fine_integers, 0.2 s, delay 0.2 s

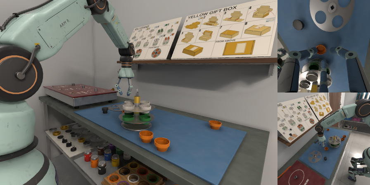R 521 211 140, 0 0 -100, 74 -68 0, 40, tips 0 -28 147, 24 14 147, -24 14 147. Base. Camera -63 -448 291, 72 68 -17, 69 -72 2
52087,21134,13995,-28723,-12618,21,3969,0,-2786,14671,2444,1380,14696,-2404,1359,14701,0,0,0

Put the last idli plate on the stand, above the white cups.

55630,28530,9218,-28596,-12918,-86,4016,0,-2851,14673,2450,1388,14691,-2390,1361,14706,-2,-6,-1
